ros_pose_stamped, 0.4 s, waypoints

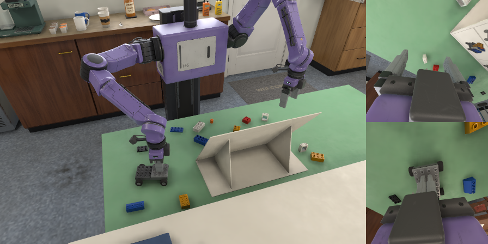R 521 -325 58, 0 0 -100, 93 -37 0, 6. L 448 321 162, 1 0 -100, 39 -92 0, 94. Base. Camera 1169 -444 787, -75 26 -62, 35 94 -3
right_pose: {position: {x: 0.5210, y: -0.3250, z: 0.0577}, orientation: {x: 0.827, y: 0.561, z: 0.001, w: 0.001}}
right_gripper: {position: 0.0057}
left_pose: {position: {x: 0.4480, y: 0.3205, z: 0.1621}, orientation: {x: -0.980, y: -0.199, z: -0.003, w: 0.000}}
left_gripper: {position: 0.0940}
base: {forward: 0.0000, left: 0.0000, turn_left: 0.000}

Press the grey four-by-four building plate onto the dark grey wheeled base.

right_pose: {position: {x: 0.5206, y: -0.3267, z: 0.0395}, orientation: {x: 0.827, y: 0.561, z: -0.004, w: -0.007}}
right_gripper: {position: 0.0079}
left_pose: {position: {x: 0.4496, y: 0.3194, z: 0.1615}, orientation: {x: -0.980, y: -0.199, z: -0.002, w: 0.001}}
base: {forward: 0.0002, left: 0.0000, turn_left: 0.001}
